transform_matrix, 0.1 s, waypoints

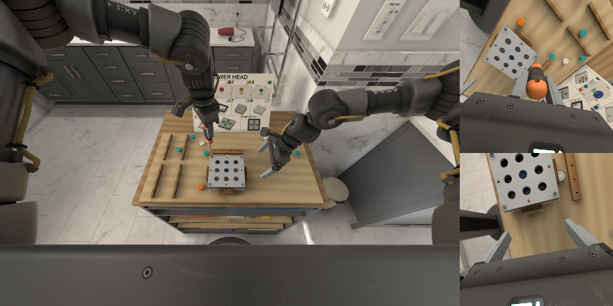R 448 -129 131, 1 42 -91, 100 -1 0, 110. L 508 79 245, 0 0 -100, 88 48 1, 33. Base. Head 0 54. Camera 122 0 648, 58 0 -81, 0 -100 0
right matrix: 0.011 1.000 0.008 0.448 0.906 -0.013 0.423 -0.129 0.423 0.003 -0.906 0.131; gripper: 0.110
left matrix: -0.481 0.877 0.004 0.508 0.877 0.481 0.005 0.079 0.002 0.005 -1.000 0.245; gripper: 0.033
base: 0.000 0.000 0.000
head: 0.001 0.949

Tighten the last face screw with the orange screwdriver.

right matrix: 0.011 1.000 0.007 0.449 0.906 -0.013 0.423 -0.129 0.423 0.002 -0.906 0.130
left matrix: -0.193 0.981 0.002 0.509 0.981 0.193 0.004 0.079 0.004 0.003 -1.000 0.241; gripper: 0.000
base: 0.000 0.000 -0.001
